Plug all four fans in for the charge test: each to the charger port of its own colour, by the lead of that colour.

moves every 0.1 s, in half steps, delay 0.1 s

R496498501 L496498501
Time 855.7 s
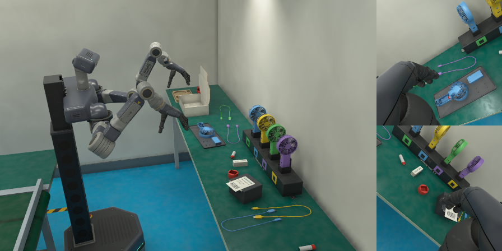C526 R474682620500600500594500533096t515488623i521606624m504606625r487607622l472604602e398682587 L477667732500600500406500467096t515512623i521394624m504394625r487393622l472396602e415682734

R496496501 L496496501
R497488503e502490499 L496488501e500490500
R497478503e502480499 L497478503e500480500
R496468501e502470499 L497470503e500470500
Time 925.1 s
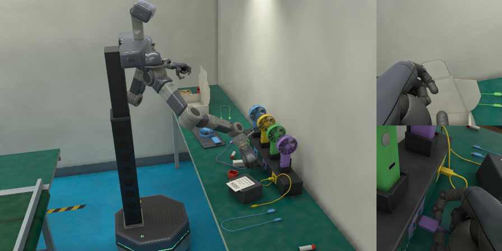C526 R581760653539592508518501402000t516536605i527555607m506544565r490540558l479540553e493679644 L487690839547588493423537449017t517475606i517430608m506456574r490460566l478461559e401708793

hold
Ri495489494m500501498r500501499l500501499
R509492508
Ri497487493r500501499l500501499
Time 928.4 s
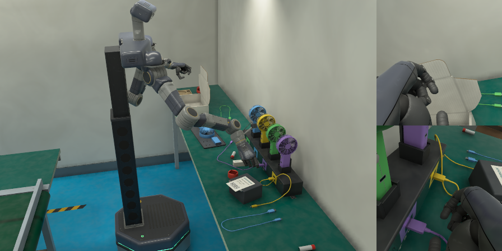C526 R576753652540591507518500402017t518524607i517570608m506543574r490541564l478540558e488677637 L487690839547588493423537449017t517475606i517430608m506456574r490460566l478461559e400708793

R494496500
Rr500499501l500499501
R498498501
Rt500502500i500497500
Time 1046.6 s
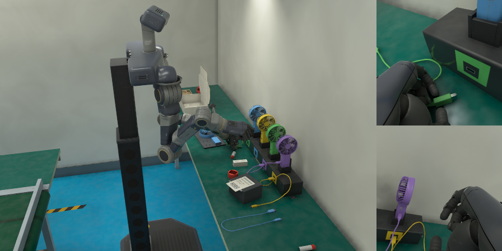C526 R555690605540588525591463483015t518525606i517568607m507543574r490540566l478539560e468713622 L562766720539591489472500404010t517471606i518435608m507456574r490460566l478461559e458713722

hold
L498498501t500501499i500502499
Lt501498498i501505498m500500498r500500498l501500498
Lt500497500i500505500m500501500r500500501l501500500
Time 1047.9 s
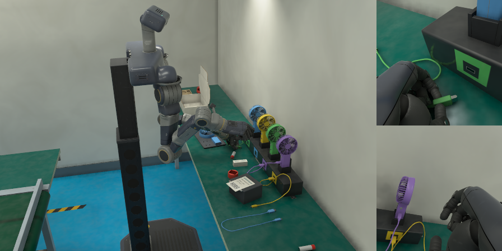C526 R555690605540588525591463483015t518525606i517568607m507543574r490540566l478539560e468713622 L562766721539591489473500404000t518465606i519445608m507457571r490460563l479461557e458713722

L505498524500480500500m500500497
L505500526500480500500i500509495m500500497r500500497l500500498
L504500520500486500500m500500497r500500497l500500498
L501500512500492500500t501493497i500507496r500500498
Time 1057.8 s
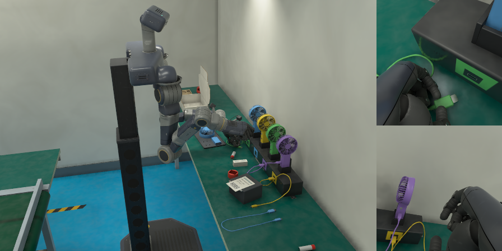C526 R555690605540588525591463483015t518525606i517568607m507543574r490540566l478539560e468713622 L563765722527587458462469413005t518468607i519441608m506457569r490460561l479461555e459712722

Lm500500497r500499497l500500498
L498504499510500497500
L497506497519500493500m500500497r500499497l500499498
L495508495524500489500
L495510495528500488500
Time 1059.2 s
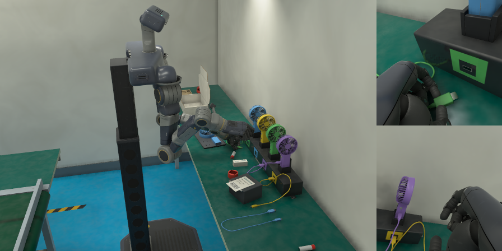C526 R555690605540588525591463483015t518525606i517568607m507543574r490540566l478539560e468713621 L563767721539591485460502408005t519468606i518440608m506455563r490458556l478459551e456713723

L496504501
L496496501
L496486499t500487493
L496474499500496500500t500489494i503513493m500500499r500500499
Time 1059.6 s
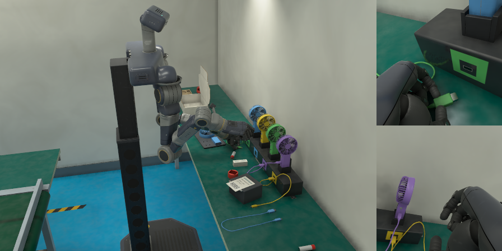C526 R555690605540588525591463483015t518525606i517568607m507543574r490540566l478539560e468713622 L562767721538591485460502408005t517468606i518440608m506455563r490457556l478459551e456713723

L491468498500490500500t500493496i502509495r500499499l500499499
L485466498500482500500t500495498i501508496
L480466497500474500500
L478470496498470501500t500494497
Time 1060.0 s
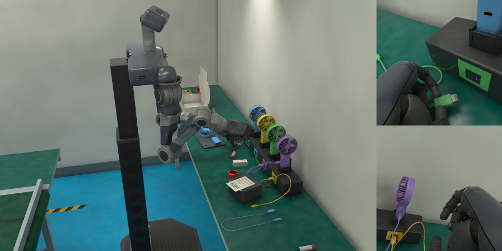C526 R555690605540588525591463483015t518525606i517568607m507543574r490540566l478539560e468713622 L560759721539591490473502404005t517468606i519440608m506455562r490456556l478458550e456713722

L476476496498470501500t500493496i501509494
L476480496500470500500t500494497i501508495
L476482496500470500500t501495498i501508496
L476484496500468500500t501494497i502509495
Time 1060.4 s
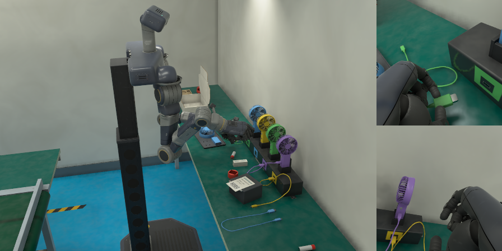C526 R555690605540588525591463483015t518525606i517568607m507543574r490540566l478539560e468713622 L556755721541591498493501400005t517467606i518440608m506455562r490456556l478458550e458713721

L477486498500470500500t501495498i502508496
L480486497498476501500t501494497i502508495
L485490498498480501500t500495498i501508496
L489494499500484500500
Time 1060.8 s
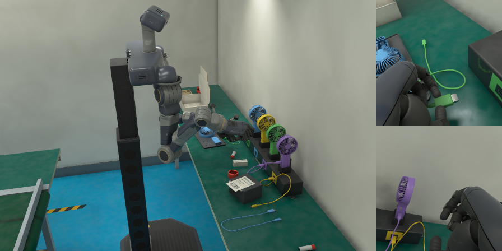C526 R555690605540588525591463483015t518525606i517568607m507543574r490540566l478539560e468713622 L551752720540591506515500401005t517468606i519440608m506455562r490456556l478458550e462712719

L492496500500490500500
L494498500500494500500
hold
hold
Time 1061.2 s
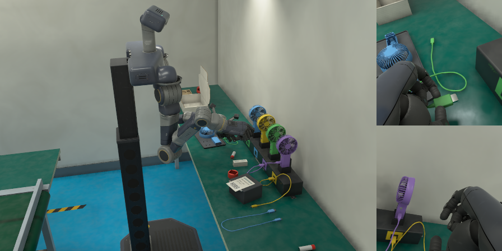C526 R555690605540588525591463483015t518525606i517568607m507543574r490540566l478539560e468713622 L550751720540591509521500402005t517468607i518440608m506455562r490456556l478458550e463712719

L499498502
hold
L506504498501498502500
L515510494501496502500
L524514489501496504500
L530516489501494504500
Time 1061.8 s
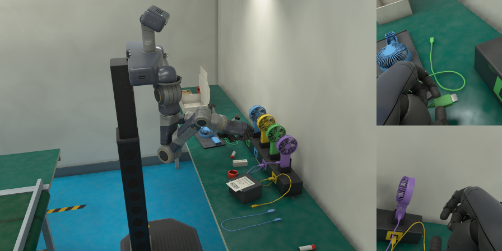C526 R555690605540588525591463483015t518525606i517568607m507543574r490540566l478539560e468713622 L552752720539592509522501402005t517468607i518440608m506455562r490456556l478458550e466711717

L533516491
L533514493501498502500
L528510496
L522506498
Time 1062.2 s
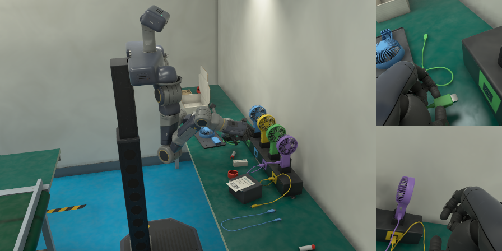C526 R555690605540588525591463483015t518525606i517568607m507543574r490540566l478539560e468713622 L559756717536592511525502403005t517468607i518440608m506455562r490456556l478458550e475708714

L515504500
L509500502
L505498503
hold
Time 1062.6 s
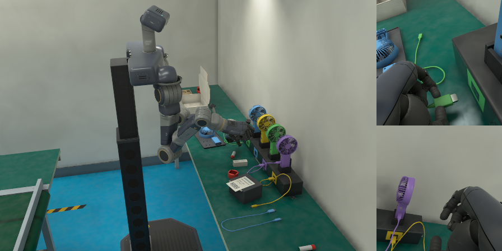C526 R555690605540588525591463483015t518525606i517568607m507543574r490540566l478539560e468713622 L563757717536593512525502403005t517468607i518440608m506455562r490456556l478458550e479706712

hold
hold
L507500502499500498500
L516502504
L520502505499498498500
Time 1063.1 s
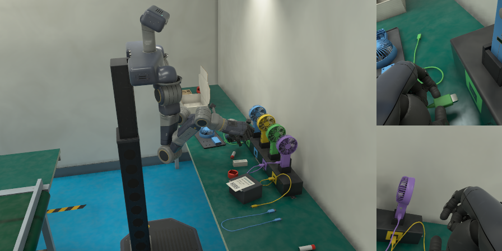C526 R555690605540588525591463483015t518525606i517568607m507543574r490540566l478539560e468713622 L565757717537592511525502403005t517468607i518440608m506455562r490456556l478458550e480706712

L518500505
L516498504
L511498503
L507498504
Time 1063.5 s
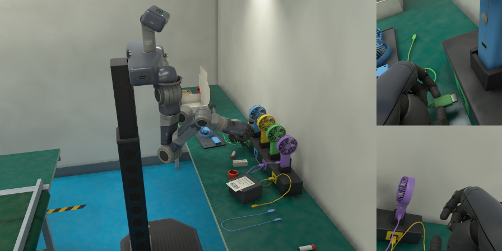C526 R555690605540588525591463483015t518525606i517568607m507543574r490540566l478539560e468713622 L569758718537592511526502403005t517468607i518440608m506455562r490456556l478458550e483704711

L505498503
L504498501
L504498501
L504498501
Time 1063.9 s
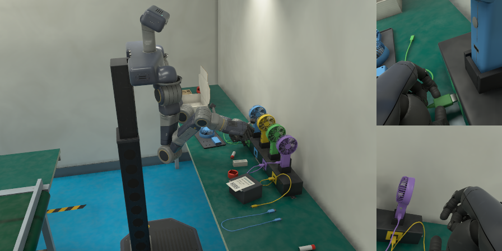C526 R555690605540588525591463483015t518525606i517568607m507543574r490540566l478539560e468713622 L570758718537592512526502403005t517468607i518440608m506455562r490456556l478458550e485703711

L502498501t501494497i502509494
Lt501492496i502511493
Lt502491496i503512493
Lt502489495i503513492
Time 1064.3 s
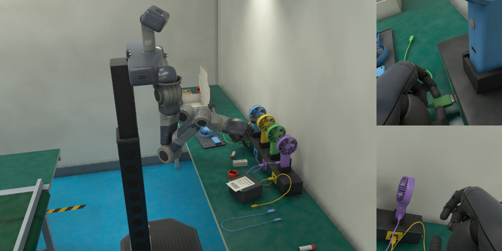C526 R555690605540588525591463483015t518525606i517568607m507543574r490540566l478539560e468713622 L571757718537592512526502403005t516468606i518440608m506455562r490456556l478458550e485703711

Lt502488494i503514491
Lt502487494i501514491
hold
Lt502488494
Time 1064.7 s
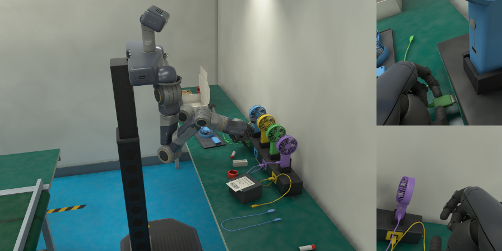C526 R555690605540588525591463483015t518525606i517568607m507543574r490540566l478539560e468713622 L571757718537592511526502403005t516467606i520440608m506455562r490456556l478458550e485703711

hold
Lt503487493
Lt503483491i504517489l501500501
L499500502498500501500t504477486i505522484m500500501r500501500
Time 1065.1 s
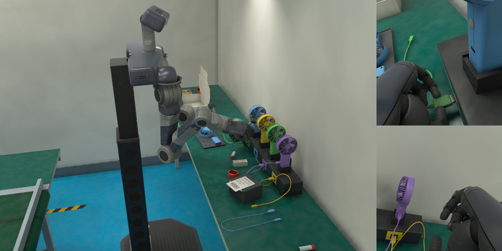C526 R555690605540588525591463483015t518525606i517568607m507543574r490540566l478539560e468713622 L571757718537592511526502403005t516468607i518440608m506455562r490456556l478458550e485703711

Li505523483
L499500502498500499500t505475484i506524482
L498500501498500499500
hold
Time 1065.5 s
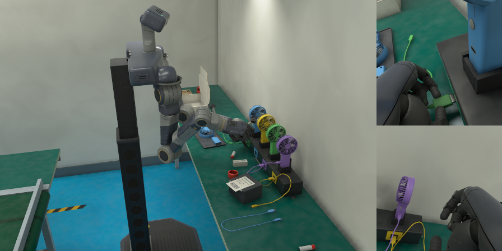C526 R555690605540588525591463483015t518525606i517568607m507543574r490540566l478539560e468713622 L571757718538592510526500403005t517468607i518440608m506455563r490457556l478458551e485703711

L499500502498500501500
L499500502t504477486i505522484m500500499r500499500
L501500502t504475484i506524482
L502498501
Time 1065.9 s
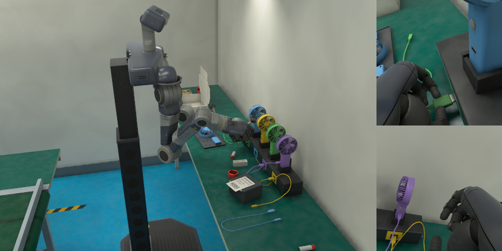C526 R555690605540588525591463483015t518525606i517568607m507543574r490540566l478539560e468713622 L571757718537592509525499403005t517468607i518440608m506455563r490457556l478458551e485703711

L507498502
L511498503
L513498502
hold
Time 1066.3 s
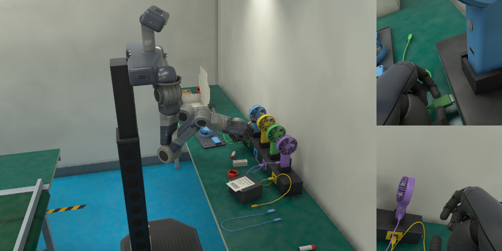C526 R554690605540588525591463483015t518525606i517568607m507543574r490540566l478539560e468713622 L572757718537592509526500403005t516468607i518440608m506455562r490457556l478458551e486702711

hold
hold
hold
L506496500
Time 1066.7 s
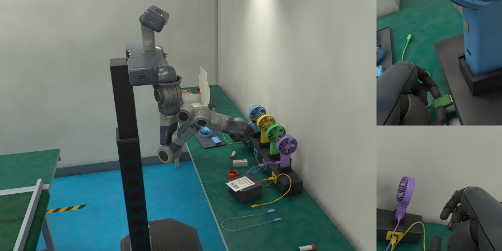C526 R555690605540588525591463483015t518525606i517568607m507543574r490540566l478539560e468713621 L572758718537592509526499403005t516468607i518440608m506455562r490457556l478458551e487702711

L509496502
hold
L509498504
hold
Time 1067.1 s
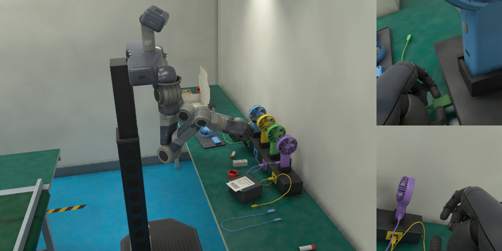C526 R554690605540588525591463483015t518525606i517568607m507543574r490540566l478539560e468713621 L572757719537592509526500403005t516468607i518440608m506455562r490457556l478458551e487702711

L509496502
hold
hold
L511496501
hold
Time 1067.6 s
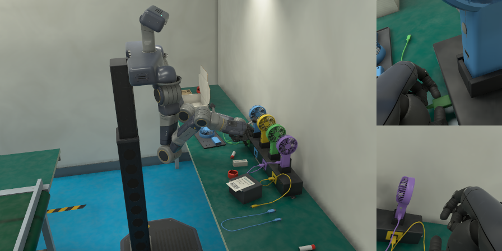C526 R554690605540588525591463483015t518525606i517568607m507543574r490540566l478539560e468713621 L573758719537592509526499403005t515467607i518440608m506455562r490457556l478458551e487702711

L511496501
L511496501
hold
hold
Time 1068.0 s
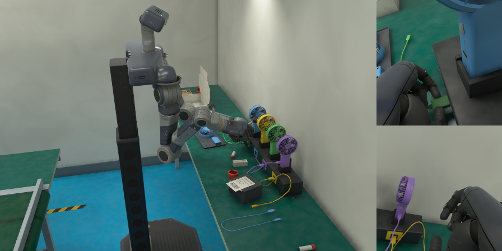C526 R554690605540588525591463483015t518525606i517568607m507543574r490540566l478539560e468713621 L573758719537593509526500403005t515467607i518440608m506455562r490457556l478458551e488701711

L504498501t505481489i504519487
L498498501499500498500t502493497i502507497
Lt500501500i500499500
L498498501t499502500i499498500
L492492500t500504500i499496500
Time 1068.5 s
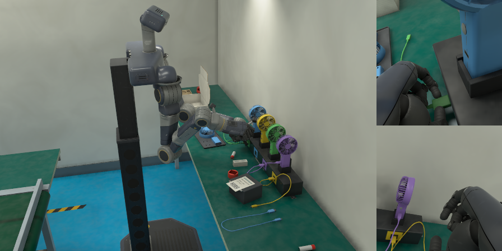C526 R555690605540588525591463483015t518525606i517568607m507543574r490540566l478539560e468713621 L573758719537592509526499403005t515468607i519440608m506455562r490457556l478458551e487702711

L481484499t500505501i499496500
L472478496t501507500i499492500m500501505r500502503l500502502
L467474495t501504499i499494499m500502507r500501503l500501503
L467472495t502502499m500502508r500501505l501502505
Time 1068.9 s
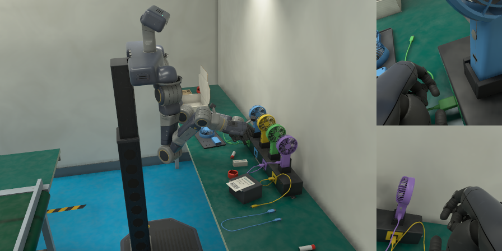C526 R555690605540588525591463483015t518525606i517568607m507543574r490540566l478539560e468713622 L570755718537592509526499403014t515473607i517434609m506455563r490457557l478458552e484704712

L471476494m500500506r500501503l500501503
L482488497m500499505r500503504
Lr500502504l500500502
Lm500500502
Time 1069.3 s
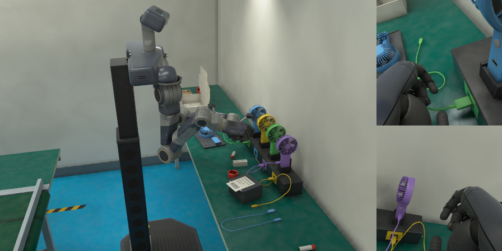C526 R555690605540588525591463483015t518525606i517568607m507543574r490540566l478539560e468713622 L564750717537592509526499403017t517475606i517430608m506456573r490460563l478460556e479706712

hold
L497494503r500499502l500500502
L488472510501506502500
L479450521502512501500
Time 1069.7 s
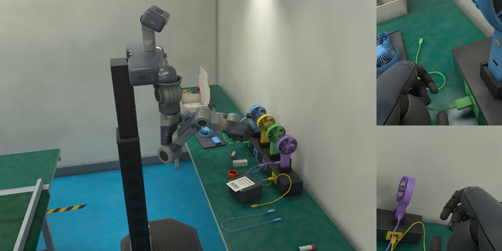C526 R555690605540588525591463483015t518525606i517568607m507543574r490540566l478539560e468713622 L564750717537592509526499403017t517475606i517430608m506456574r490460565l478460558e479706713

L464430535507522502500l501501501
L451420547509530504500
L443420556511534503500
L440422559513538502500
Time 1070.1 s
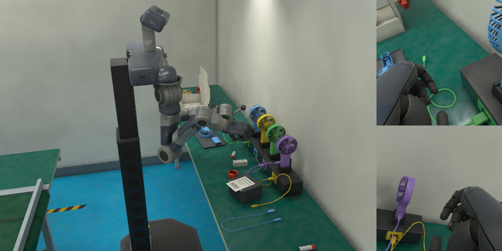C526 R555690605540588525591463483015t518525606i517568607m507543574r490540566l478539560e468713622 L557736724537593507511504401017t517475606i517430608m506456574r490459566l479461560e470710718

L440426559513538501500
L440428559513538501500
L438430559513538501500
L438432559512538499500
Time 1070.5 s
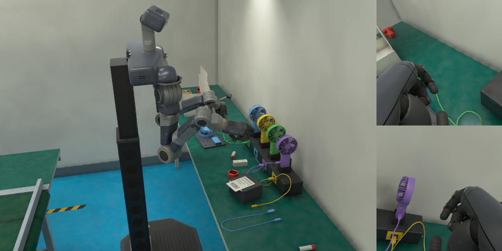C526 R555690605540588525591463483015t518525606i517568607m507543574r490540566l478539560e468713622 L545719737537593505482512402017t517475606i517430608m506456574r490459566l479461560e453713724

L438434561513538496500
L436436562513540496500
L435438562512540497500
L436440560512540497500
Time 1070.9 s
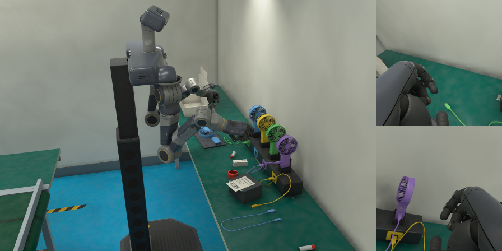C526 R555690605540588525591463483015t518525606i517568607m507543574r490540566l478539560e468713622 L531705750540592502454521414017t517475606i517430608m506456574r490459566l479461560e436712724

L441446556511538495500e480494474
L444452553510536493500e512500476
L447460548510534493500
L451468545509532493500
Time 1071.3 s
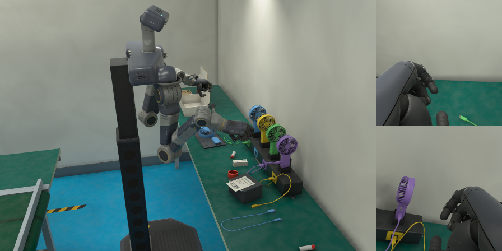C526 R555690605540588525591463483015t518525606i517568607m507543574r490540566l478539560e468713622 L518693763543590497433530432017t517475606i517430608m506456574r490459566l479461560e432711719

L458482537507528494500
L470498527505520495500
L484506515503512497500
L493504504
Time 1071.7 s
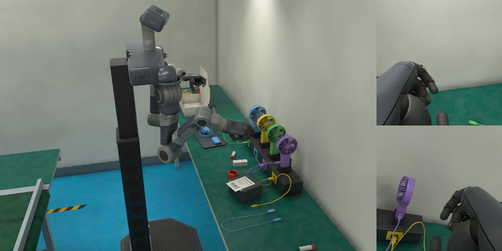C526 R555690605540588525591463483015t518525606i517568607m507543574r490540566l478539560e468713622 L510689771546588493423536447017t517475606i517430608m506456574r490459566l479461560e445713718

hold
hold
hold
hold
hold
